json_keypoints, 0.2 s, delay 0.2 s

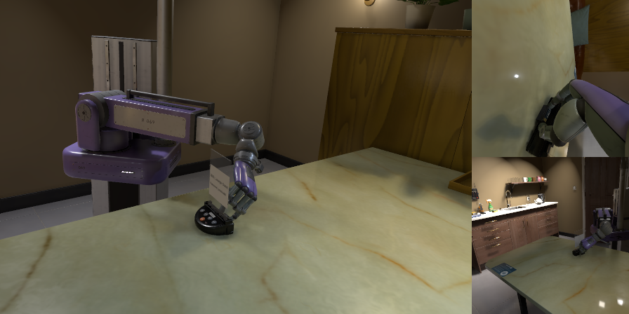R 356 450 24, 32 -56 -77, 83 56 -7, 15, tips 15 23 122, 15 72 123, 7 34 80, -9 31 76, -18 32 67. Camera 1174 510 443, -95 -6 -31, -8 99 7
{"arm": {"points": [318.4, 516.8, 115.6, 341.8, 439.8, 24.8, 370.9, 459.5, 22.5], "thumb": [15.1, 22.9, 121.7], "index": [15.3, 72.2, 122.8], "middle": [6.7, 34.2, 80.0], "ring": [-8.8, 30.5, 76.2], "little": [-18.2, 31.8, 66.8]}}

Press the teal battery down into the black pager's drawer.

{"arm": {"points": [316.8, 519.2, 126.6, 334.2, 439.9, 36.6, 364.5, 458.0, 33.4], "thumb": [14.8, 22.8, 121.6], "index": [15.2, 71.9, 122.8], "middle": [6.7, 35.7, 84.6], "ring": [-8.7, 31.3, 77.3], "little": [-18.2, 32.8, 70.8]}}
